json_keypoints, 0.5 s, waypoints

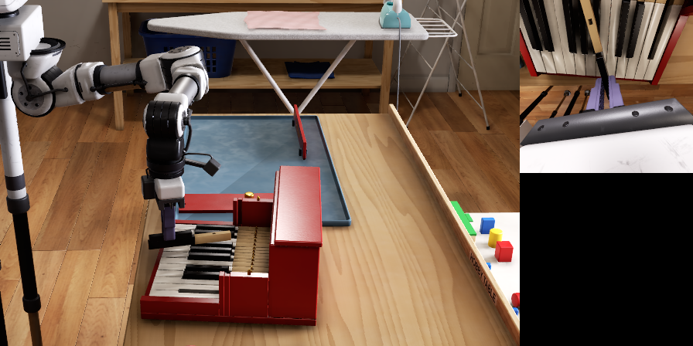R 556 -461 113, 0 1 -100, 21 -98 -1, 10. Base. Camera 654 -1842 843, 5 91 -40, 100 -5 1
{"arm": {"points": [555.9, -462.2, 232.7, 552.7, -446.7, 112.8, 558.9, -476.0, 112.6]}, "base": [0.0, 0.0, 0.000]}

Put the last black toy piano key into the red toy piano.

{"arm": {"points": [596.4, -554.3, 210.7, 597.3, -540.8, 90.7, 594.8, -567.0, 90.6]}}
